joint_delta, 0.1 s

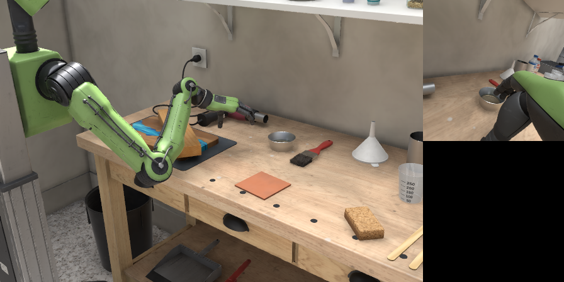R joints 19 34 120 -93 64, 555 -372 103, 44 -2 -90, 52 -81 27, 96, tips 15 -10 123, 21 104 124, 4 104 125, -13 105 121. Torso joints 664. Camera -652 -1380 739, 67 62 -41, 67 -74 -4

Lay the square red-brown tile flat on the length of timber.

R500541452470552500t500500500i500501501m500500500r500500500
